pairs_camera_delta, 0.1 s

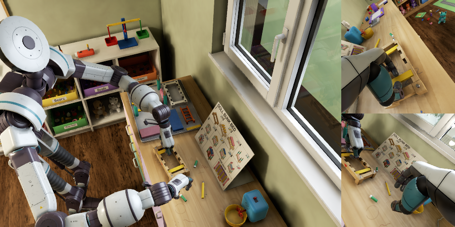R 51 376 1531, 16 59 79, 65 -66 36, 40, tips 22 27 153, 34 88 154, 9 88 154. L -27 225 1914, -3 64 77, -45 -70 56, 6, tips 24 -38 133, 27 -75 135, 9 -55 79. Base. Camera 1564, -5 -70 -71

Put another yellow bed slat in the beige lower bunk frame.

R: position x=+0 y=+0 z=+0 grip=-1 thumb thumb_x=+0 thumb_y=+0 thumb_z=+0 index index_x=+0 index_y=+0 index_z=+0 middle middle_x=+0 middle_y=+0 middle_z=+0 | L: position x=+0 y=+3 z=+5 rotation rx=+2.9 ry=-1.1 rz=+0.9 grip=-6 thumb thumb_x=+1 thumb_y=-7 thumb_z=-3 index index_x=+1 index_y=+7 index_z=-3 middle middle_x=+0 middle_y=+0 middle_z=+0 | base forward=+0 left=+0 turn_left=+0.0
